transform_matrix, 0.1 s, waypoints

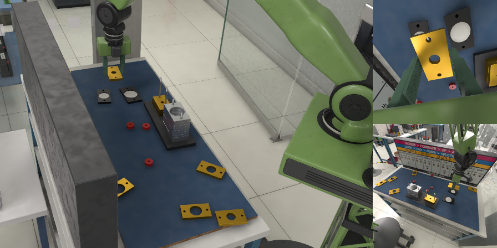R 870 9 121, 2 0 -100, -68 -73 -1, 48. Base. Camera 83 1128 973, 31 -72 -62, -88 -46 9
matrix: 0.729 -0.685 0.015 0.870 -0.685 -0.729 0.004 0.009 0.008 -0.013 -1.000 0.121; gripper: 0.048
base: 0.000 0.000 0.000

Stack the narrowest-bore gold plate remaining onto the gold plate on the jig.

matrix: 0.725 -0.689 0.001 0.732 -0.689 -0.725 0.001 -0.006 0.000 -0.001 -1.000 0.161; gripper: 0.038
